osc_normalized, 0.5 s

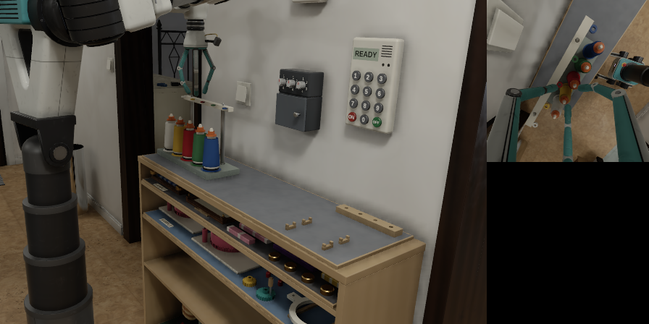R 611 138 271, 2 0 -100, -98 22 -2, 48, tips 0 -31 200, 26 16 199, -26 15 200. Base. Camera -459 -1007 477, 73 63 -28, 66 -75 3

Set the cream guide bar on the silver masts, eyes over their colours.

[-0.462, 0.099, 0.091, 0.000, 0.000, 0.000, 0.45, 0.000, 0.000, 0.000, 0.000, 0.000, 0.000, 0.000, 0.000, 0.000, 0.000, 0.000, 0.000]
